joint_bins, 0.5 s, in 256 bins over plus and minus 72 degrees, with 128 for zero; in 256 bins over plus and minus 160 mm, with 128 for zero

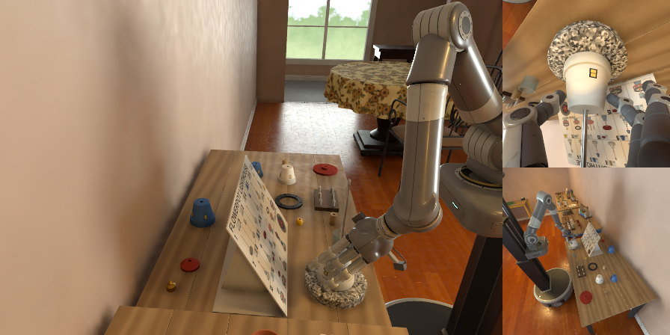R joints -16 36 31 131 -102 62 48, 468 169 104, 46 -36 -81, 62 79 0, 75, tips 0 -50 176, 30 104 172, 0 48 178, -30 104 172. Torso joints 717. Base. Camera 656 989 759, 6 -90 -43, -100 -7 1

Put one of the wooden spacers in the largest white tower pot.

127 126 130 129 131 129 127 130 128 128 128 128 136 122 128 128 128 128 136 122 128 128 128 128
